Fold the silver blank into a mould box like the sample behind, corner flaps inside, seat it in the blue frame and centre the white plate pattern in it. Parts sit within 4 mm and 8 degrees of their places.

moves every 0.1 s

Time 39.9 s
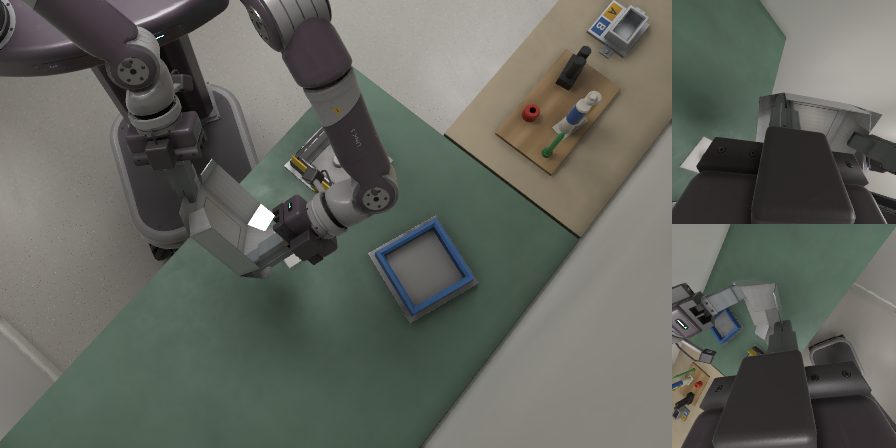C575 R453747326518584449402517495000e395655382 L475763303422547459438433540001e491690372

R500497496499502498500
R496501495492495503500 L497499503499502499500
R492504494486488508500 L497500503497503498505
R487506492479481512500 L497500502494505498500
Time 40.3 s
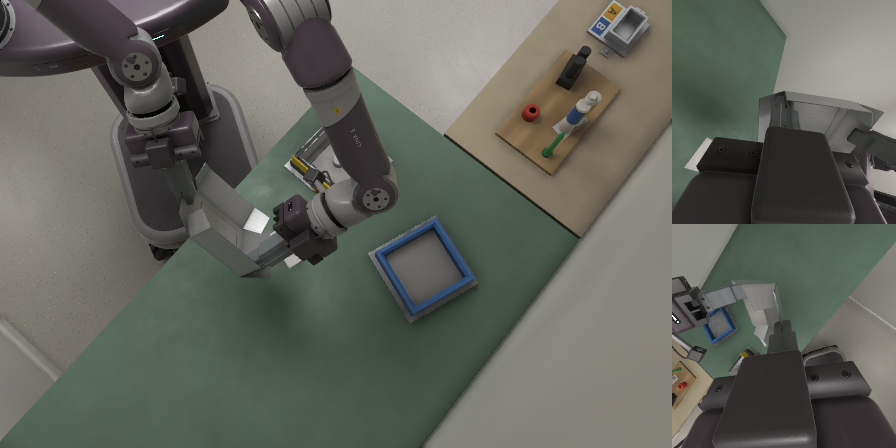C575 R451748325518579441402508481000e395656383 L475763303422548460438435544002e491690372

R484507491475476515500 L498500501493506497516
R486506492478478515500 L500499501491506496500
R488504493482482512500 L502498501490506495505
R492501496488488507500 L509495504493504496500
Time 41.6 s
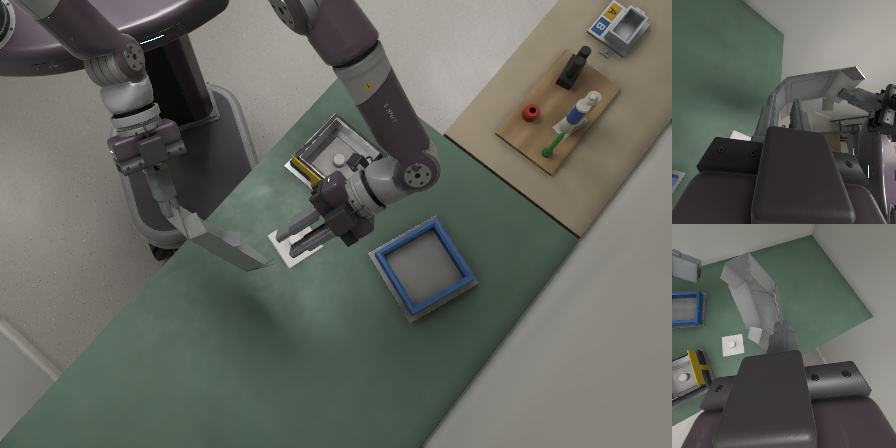C575 R445751321526561425416476452000e395660383 L489756310422547460438448559022e497689377

hold
B501503507
B502509519
B502516533
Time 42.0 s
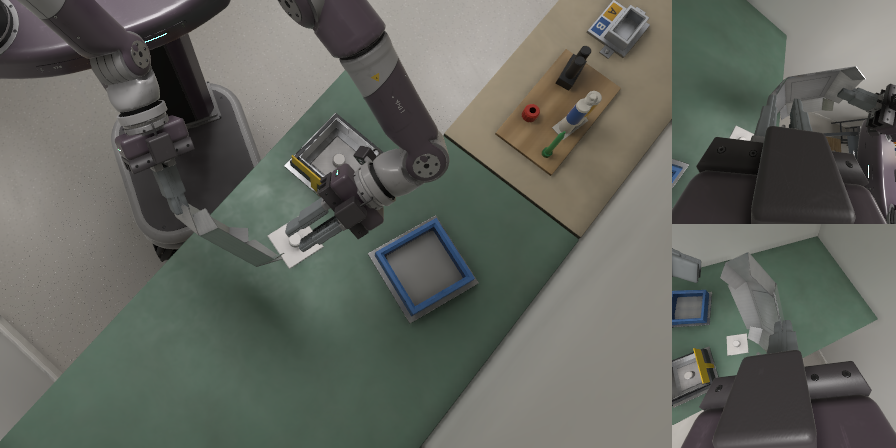C575 R451751323529561426417477449000e397660383 L495755313423548457436448557022e500689380

B503522545
B504527555
B504531564
B504534570
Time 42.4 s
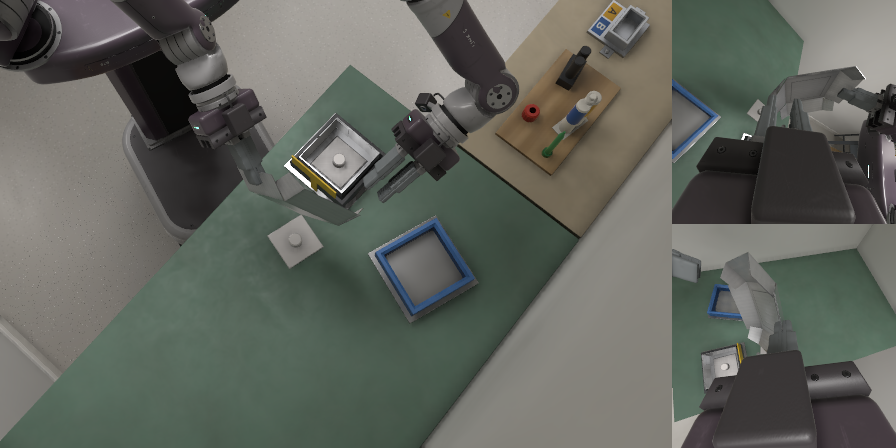C575 R482752336541561432428476435000e416660386 L527756335432548444427448544022e518689399

B504535573
B504535574
B504534572
B504532567
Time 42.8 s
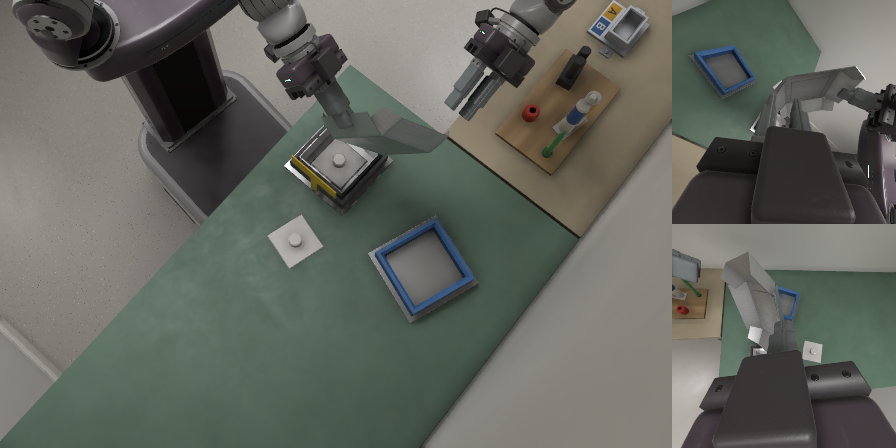C575 R516751361555561443444476421000e440660395 L560756370446547431419448527022e537689430

B504529561
B503525552
B502520540
B502513527
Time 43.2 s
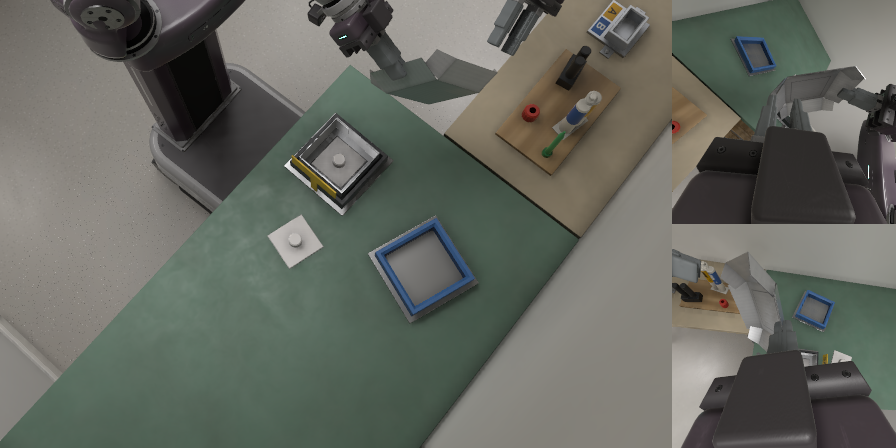C575 R534751381563561451456476414000e456660404 L577756396456547423416448516022e545689454

B501506514
hold
hold
hold
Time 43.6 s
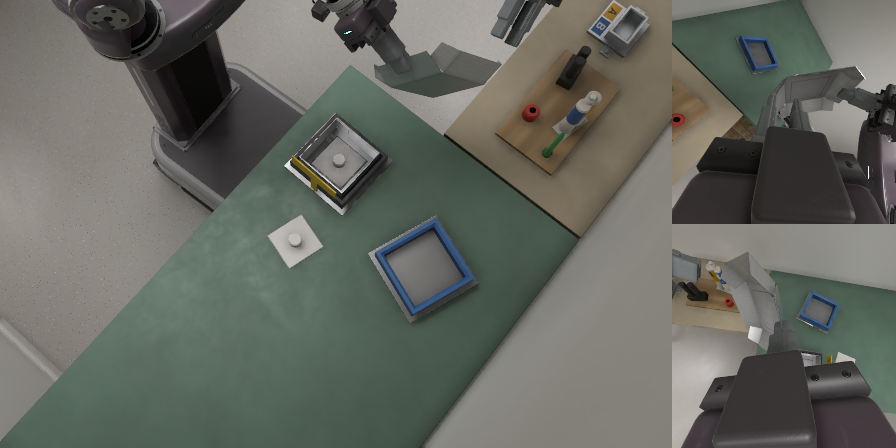C575 R535751382564561452457476413000e458660405 L577755397458548423416448514022e546689458

L500499502
hold
hold
hold
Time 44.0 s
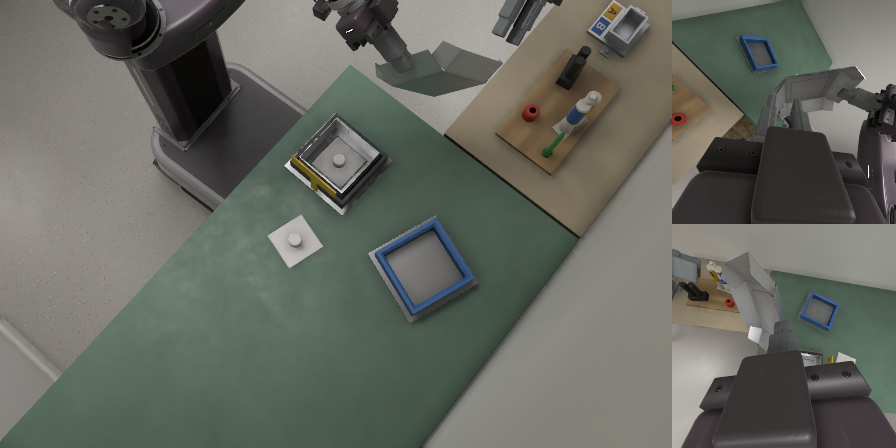C575 R536751383564561452457476413000e458660406 L578756398458547423416448514022e547689458

hold
R499505492505507497500
R500511484511514493500
R501516478515519491500
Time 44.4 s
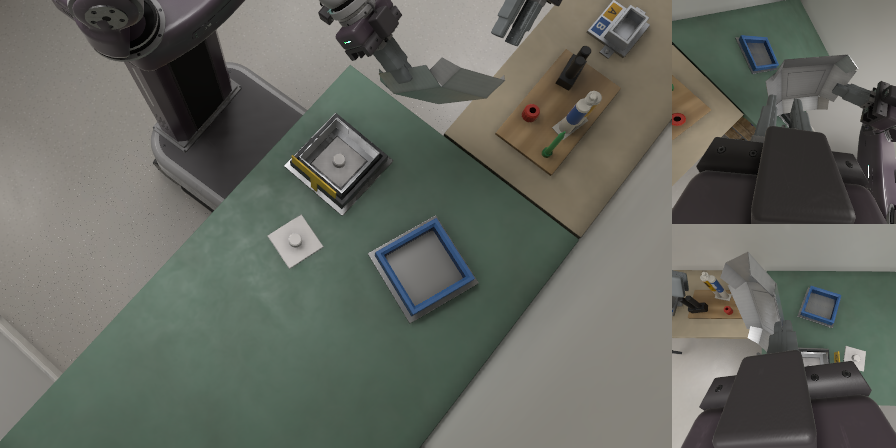C575 R536755378561562450444489418000e460661405 L578756398458547423416448514022e547689458

R501519474517523489500
R501520473518525488500
R500521472518525487500
R500522473517525487500
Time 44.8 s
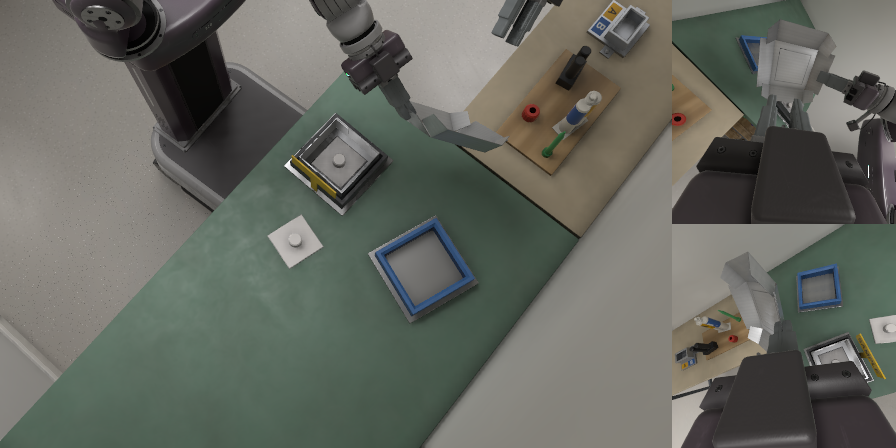C575 R537763367554565446421517441000e467668400 L578756398458547423416448514022e547689458

R500522473516525486500
R500523473516526486500
R501523473516526486500
R501524473515526486500
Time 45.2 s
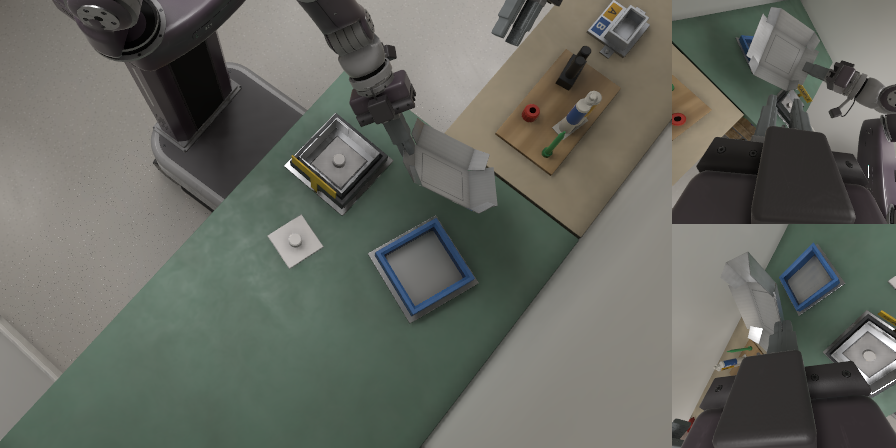C575 R538775354545569443412547488000e473676394 L578756398458547423416448514022e547689458

R501525473515526485500
R501525473514526484500
R501525473514526484500
R501526474513526485500
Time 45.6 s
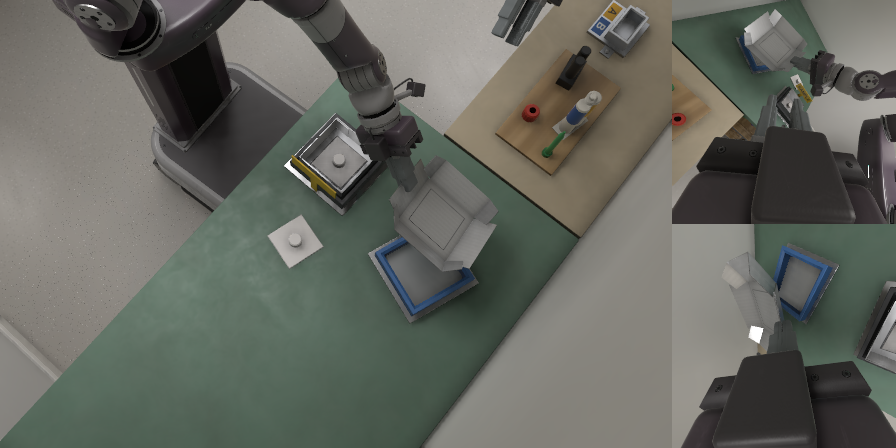C575 R539787342538572442429563532000e478686387 L578756398458547423416448514022e546689458

R500527474513526485500
R501527476512524485500
R501526479510521487500
R500521487506514491500
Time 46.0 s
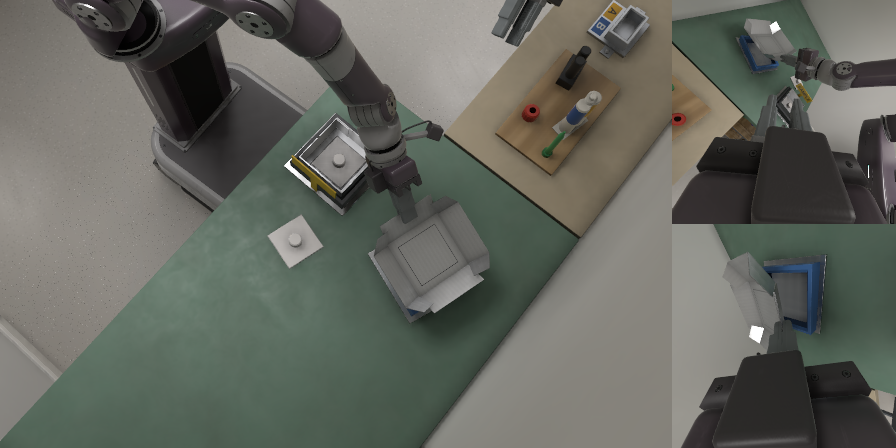C575 R540799332532575442459566563000e483698380 L578756398458547423416448514022e546689458

R499516494503507495500
R499508498
R499502500
R498500500500500500500
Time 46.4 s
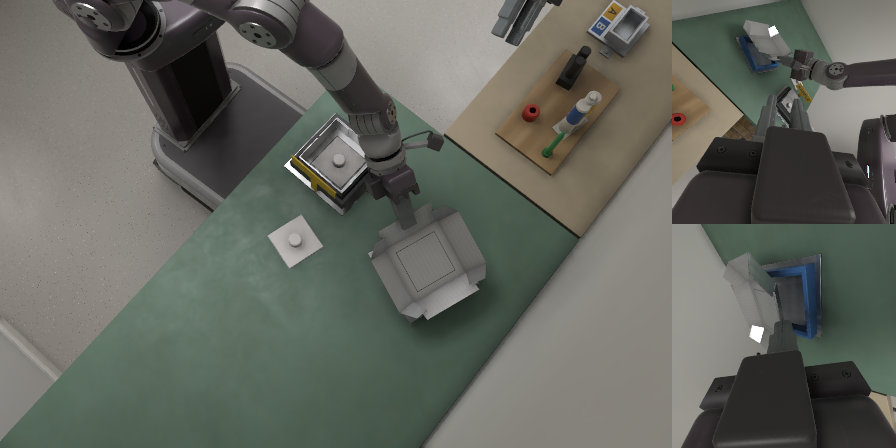C575 R540802332532575442463566565000e483702379 L578756398458547423416448514022e546689458

hold
hold
R499499500
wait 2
R499505501499500499500
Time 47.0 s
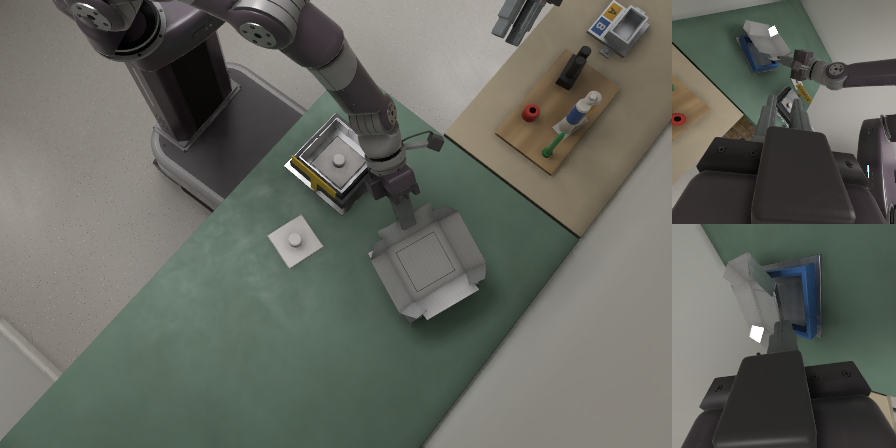C575 R540802331531575442463566565000e484702379 L578756398458547423416448514022e546689458

R499512501
R500518501498500499500
R500520502 L499499500
R500519502498499499500
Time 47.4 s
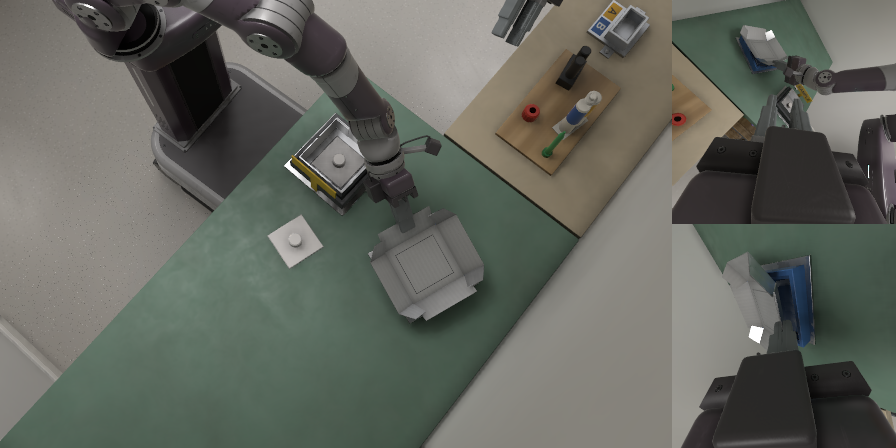C575 R541811332532573440464568564000e485710380 L578756398458547423416448514022e547689458

R499517501
R498513501
R499508500500500499522
R498504500
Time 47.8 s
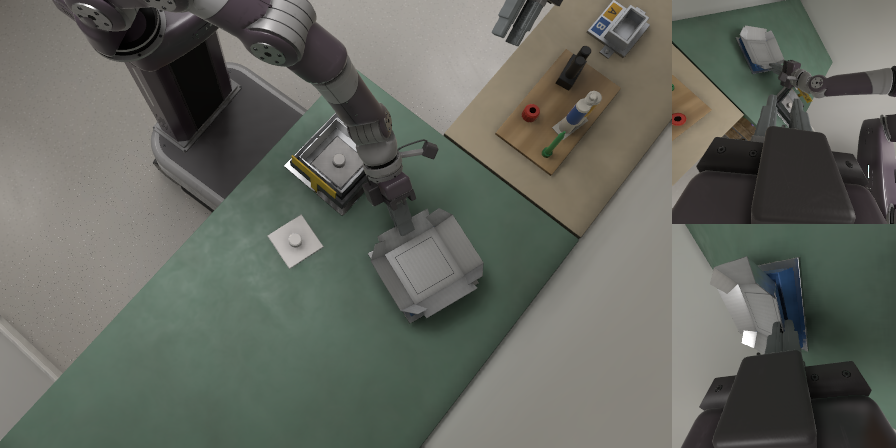C575 R541816332533572439464569563005e486716380 L578756398458547423416448514022e547689458

hold
hold
R499499500
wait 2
R496493504
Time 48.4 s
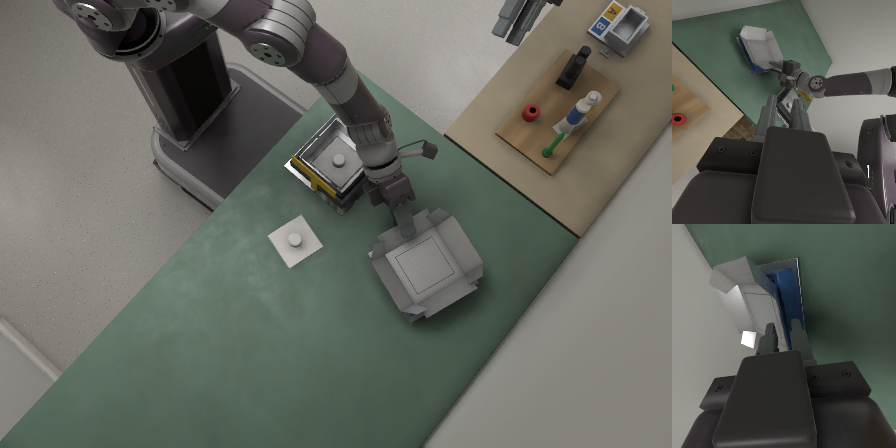C575 R541816333533572439464569563022e485716380 L578756398458547423416448514022e547689458

R494487509500500500496
R493483510499497502500
R495480507498494505491
R499480499498488509500
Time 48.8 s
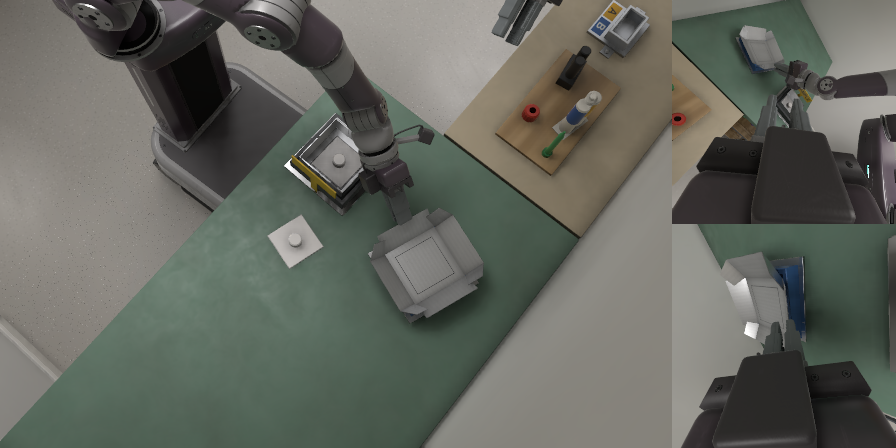C575 R539809336534573440456568559008e484709382 L578755398457547423416448514022e547689458

R504482490497483513500
R508491483496480515500
R510499479495479515500
R510504477495479515500
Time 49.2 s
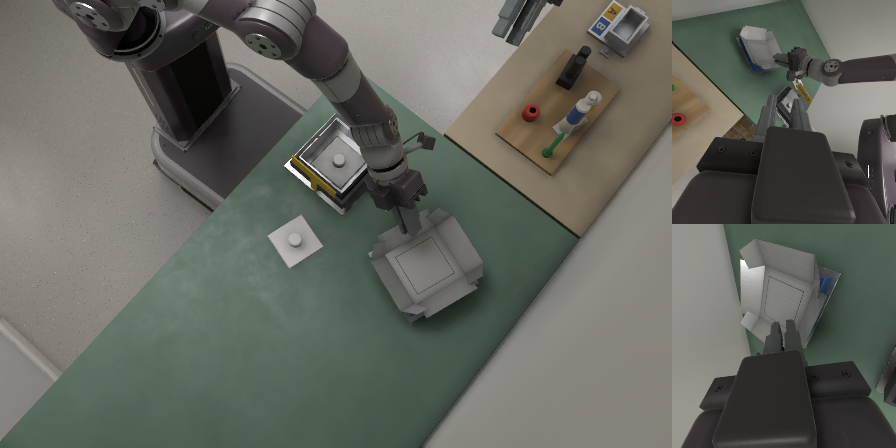C575 R542806330534577445430560540008e486704376 L578756398458547423416448514022e547689458

R510505476496479516492
R510506476496480515500
R510507478496482512500
R509511480497488508500
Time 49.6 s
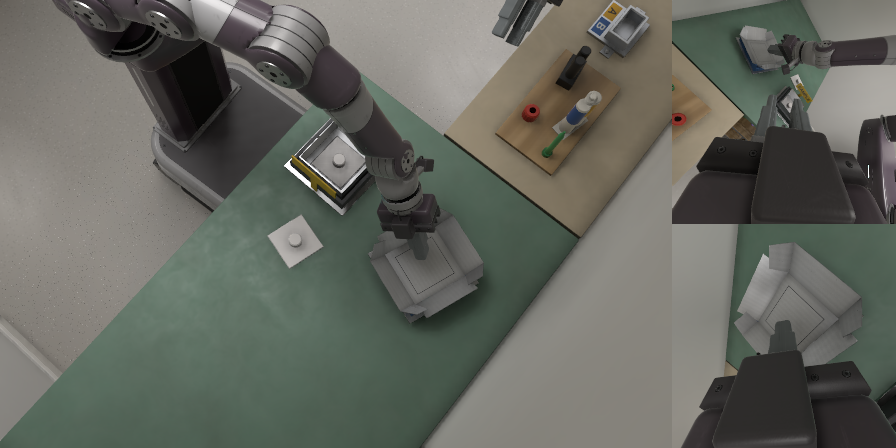C575 R547809319532581451411543513000e490708367 L578756398458547423416448514022e546689458

R508515482498493505500
R506516486
R505514490
R502507495
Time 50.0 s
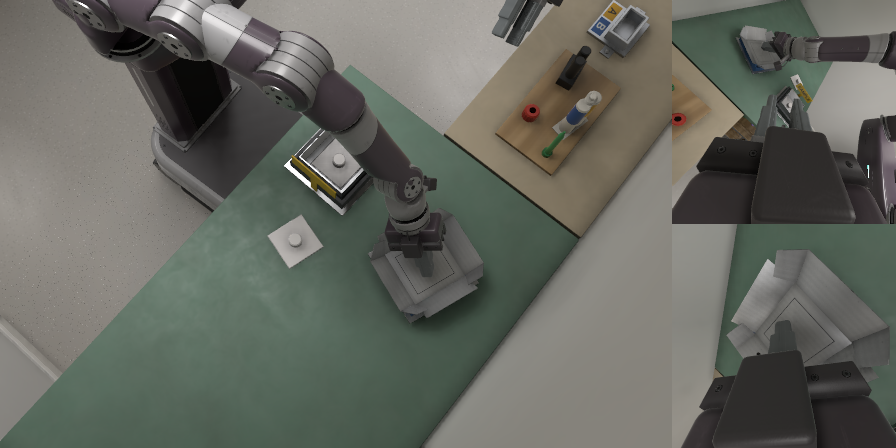C575 R551817313531582452408539507000e491717363 L578756398458547423416448514022e546689458

hold
R499499500
hold
hold
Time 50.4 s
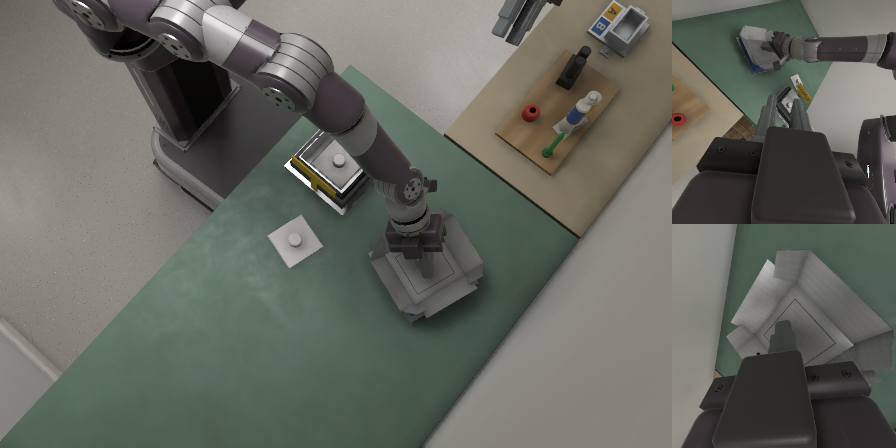C575 R551817312531582451408539507000e491718363 L578756398458547423416448514022e546689458

R498502501
R498504501
R498505501
R498505500
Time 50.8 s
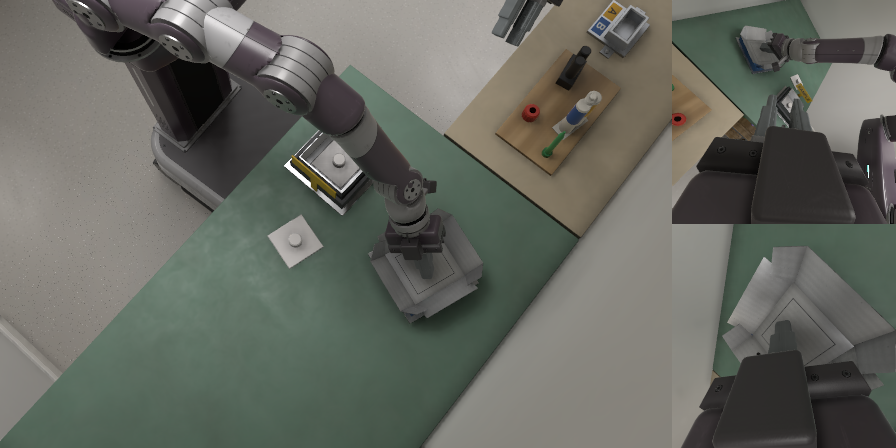C575 R551819312531582451408539507000e492720363 L578756398458547423416448514022e546689458

R498506500
R498507501
R498509501
R498512501
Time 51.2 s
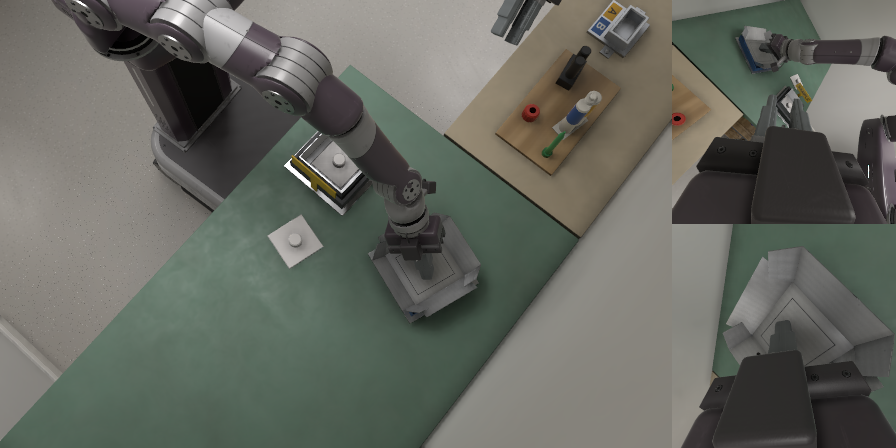C575 R551819312532581451409540507000e492722363 L577755398458547423416448514022e547689458

R498514501
R498516501
R497518501
R499509499
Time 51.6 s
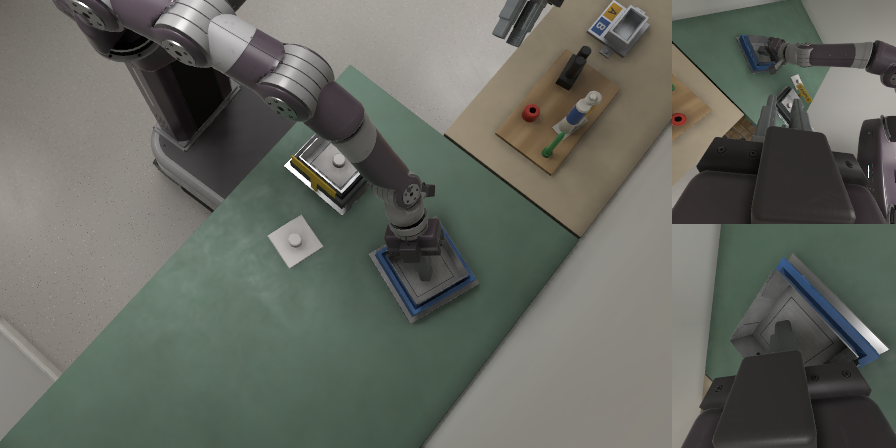C575 R551824312531582451408539507000e492726363 L578756398457547423416448514022e547689458

R497506500
R497509501
hold
hold
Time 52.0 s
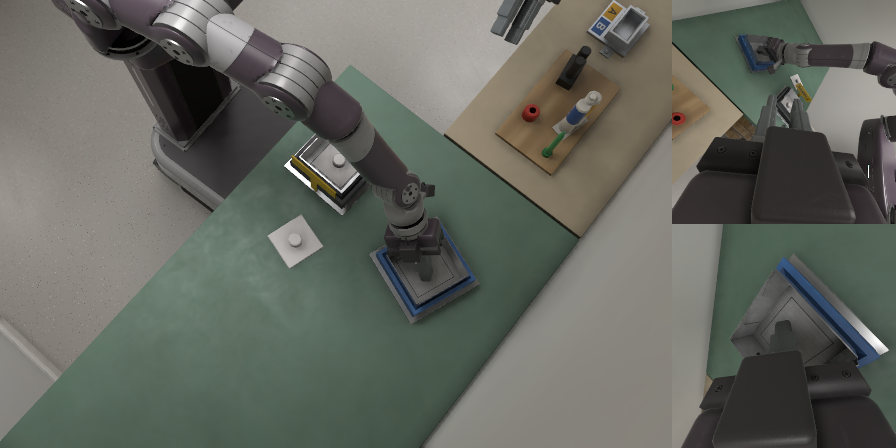C575 R551824312532581450409540507000e492727363 L577755399458547423416448514022e547689458

R496500502
R495490503
R495477504
R494467505500500500510
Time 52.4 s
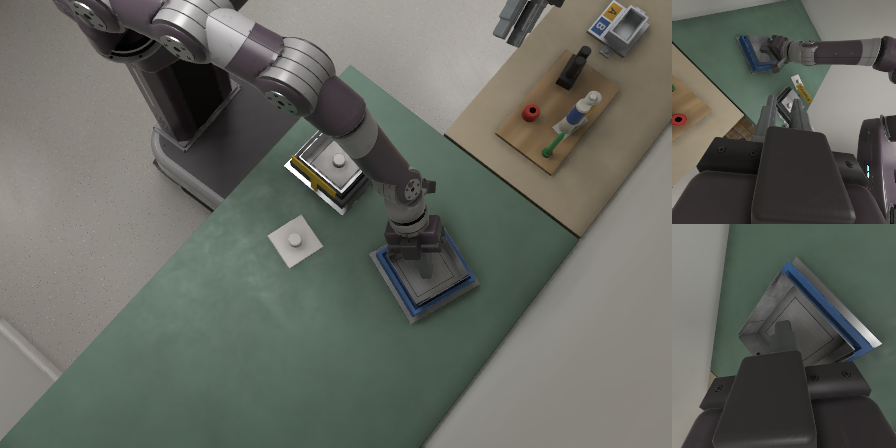C575 R551818313531582451408539507003e492721364 L578756398457547423416448514022e547689458

R488467506498498503506
R482472507496496507500
R475478509493494513507
R467484510490492517512
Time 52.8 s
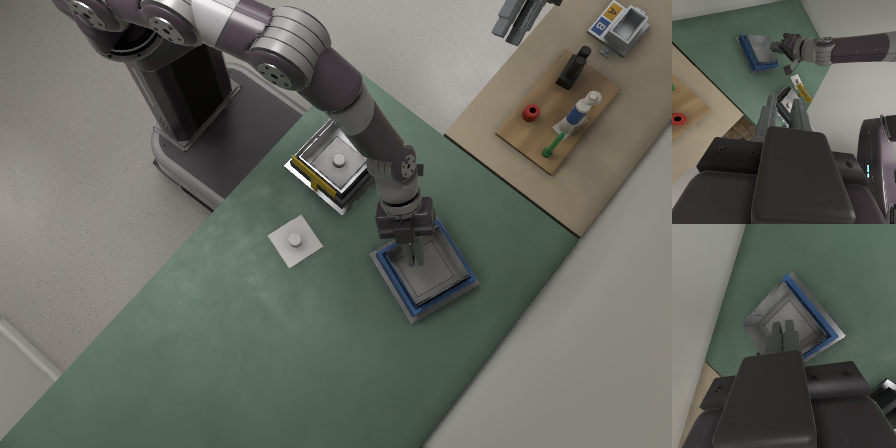C575 R544808316526581448405530499006e490707366 L578755398458547423416448514022e547689458

R461487511489490519500
R458488512489488519507
R456490512489486518500
R455491513489485517509
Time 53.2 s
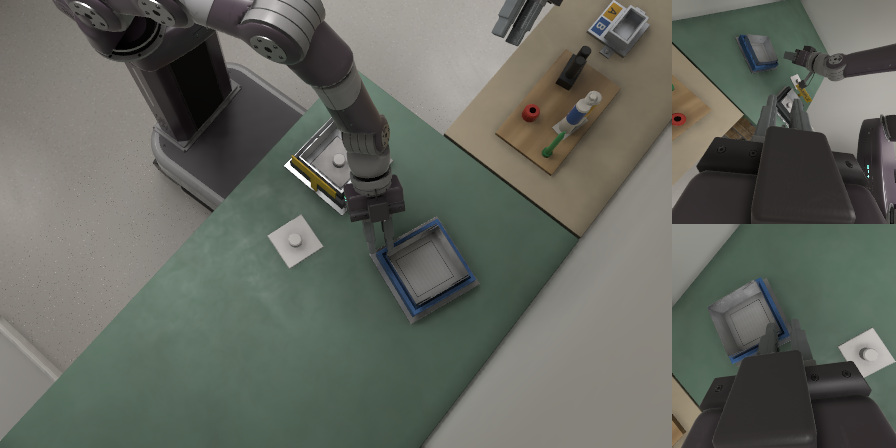C575 R525803322515577437403499475030e488697371 L578755398457547423416448514022e547689458

R453494513490483515500
R451497513492481513509
R449501514494480509500
R449504514497479504510
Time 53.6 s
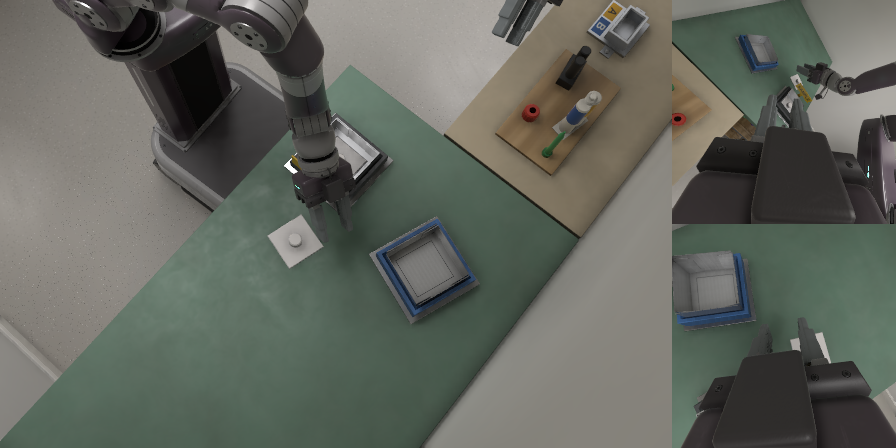C575 R508802327520573434414481453039e483692372 L578756398457547423416448514022e547689458

R450509515500480499500
R450514515503481495508
R454519514505483492500
R459521514507487489503
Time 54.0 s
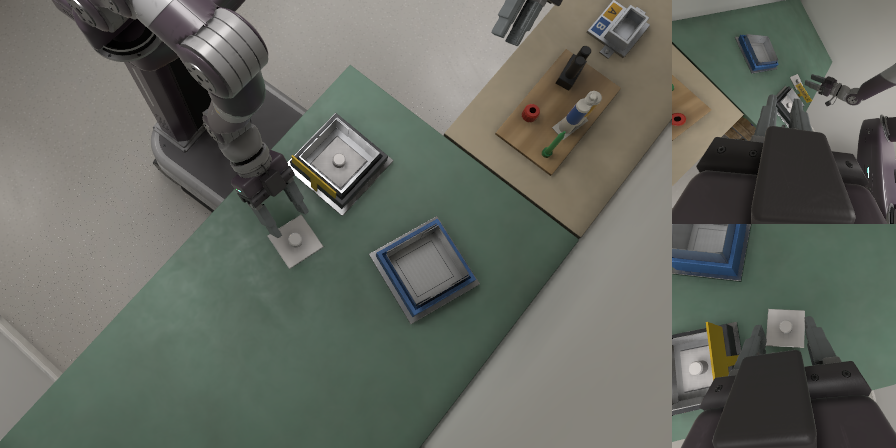C575 R487808334542573446430488430057e470698359 L578755398457547423416448514022e547689458

R471518511506492490500
R483514507503495494500
R492508503501497497500
R496503501
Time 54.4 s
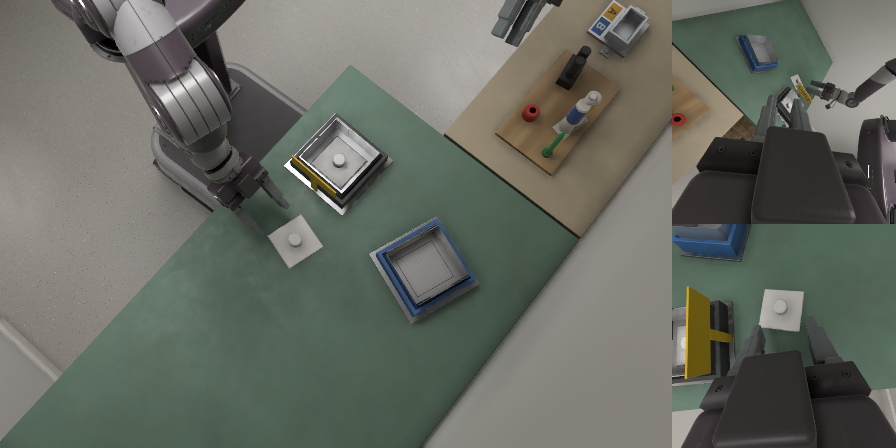C575 R478814337555570454436500423060e459708347 L578755398458548423416448514022e547689458

hold
hold
hold
R506503496
R513506491500500500496
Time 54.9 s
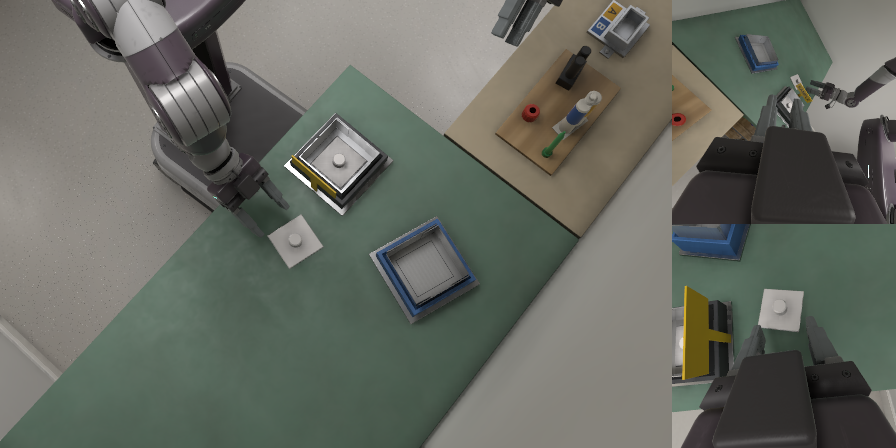C575 R479815337554570454436500423060e459708347 L578755398458547423416448514022e547689458

R518508488
R519510487501501500489
R517510488
R513509490500500500493
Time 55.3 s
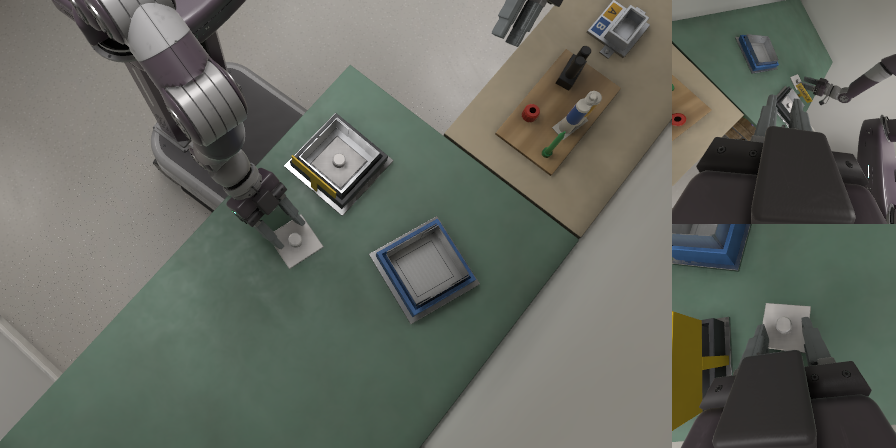C575 R487820331554571455435501424049e463711348 L578756398458548423416448514022e547689458

R509507493
R506505495
R503503497
hold
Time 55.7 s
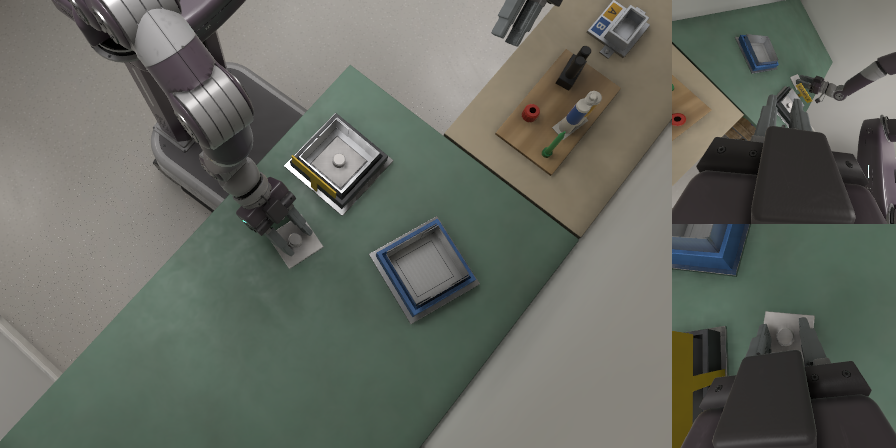C575 R491822328554571455436500424042e465713348 L578756398458547423416448514022e547689458

hold
R499498501500500500478
hold
hold
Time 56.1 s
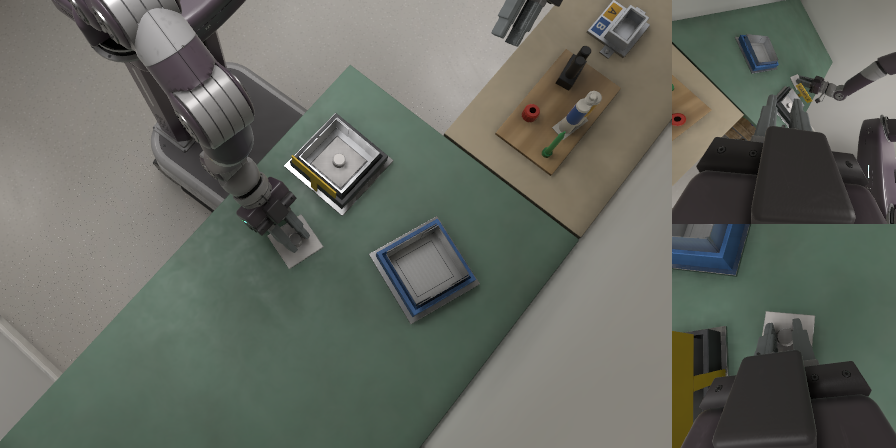C575 R491822329554571455436500424025e465713348 L578756398458547423416448514022e547689458

hold
hold
R499499500500500500493
R499499500500500500504
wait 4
R499490501
R499480501
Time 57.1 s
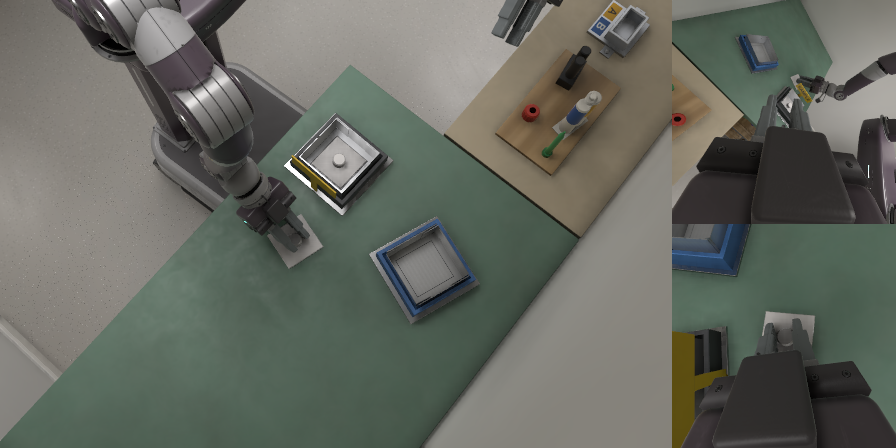C575 R491821328554571455436500424025e465711348 L578756398458547423416448514022e547689458

R500472500
R503468499499501500500
R514470496498502501500
R526476493498503503500
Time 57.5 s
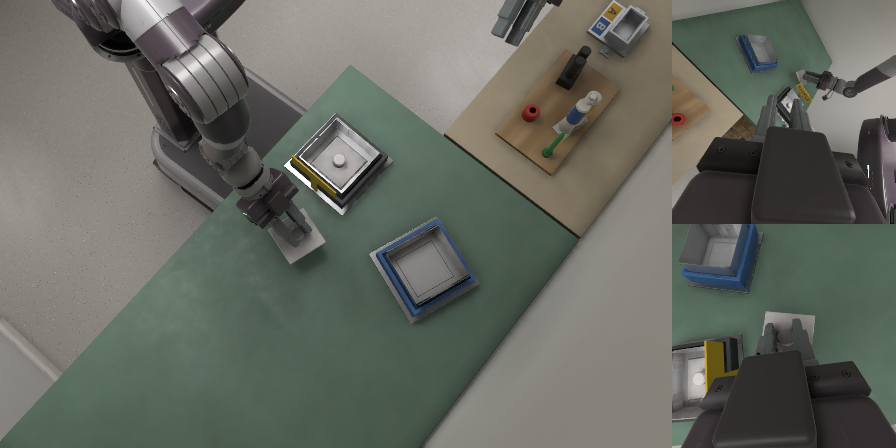C575 R493808328553571453434499424025e465698352 L578755398458547423416448514022e547689458

R540482490497505504500
R549487489497505504500
R553491490499505503500
R555493490500504501500
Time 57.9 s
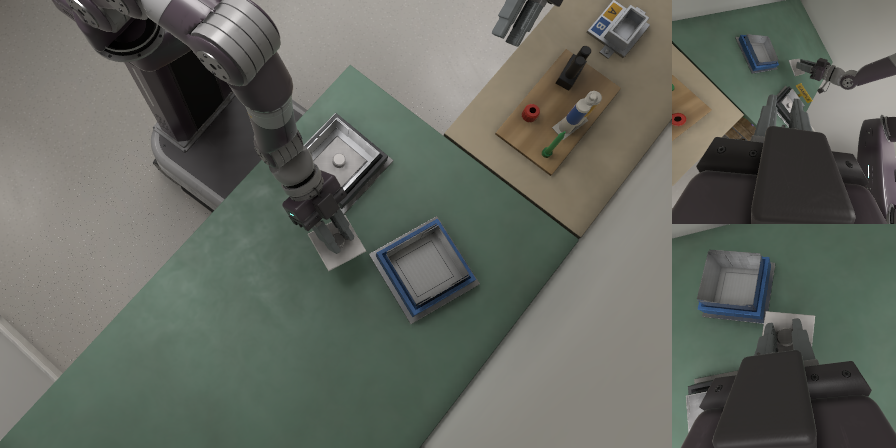C575 R514803323545572447429492430025e476693362 L578756398458547423416448514022e547689458

R555495490500502499500
R555498490501500498500
R554501491502498496500
R552504491503497495500
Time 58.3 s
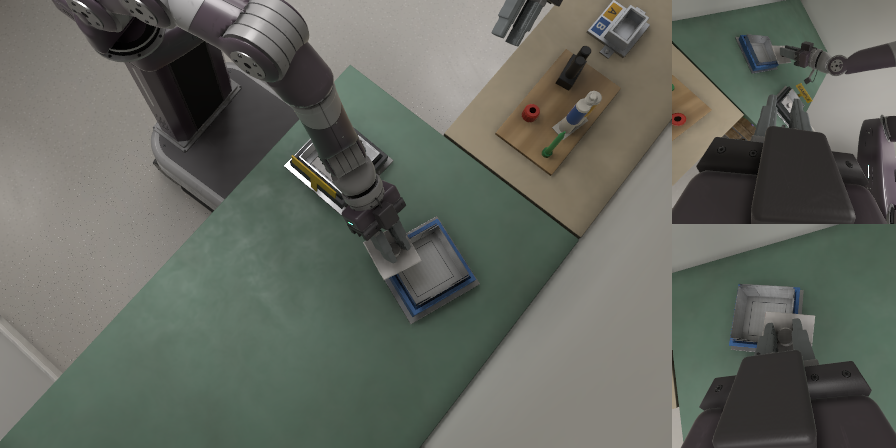C575 R538803318545572447428495431025e484699365 L578756398458547423416448514022e546689458

R541505493502497495500
R527505495501497496500
R512503497
R502501498500499499500
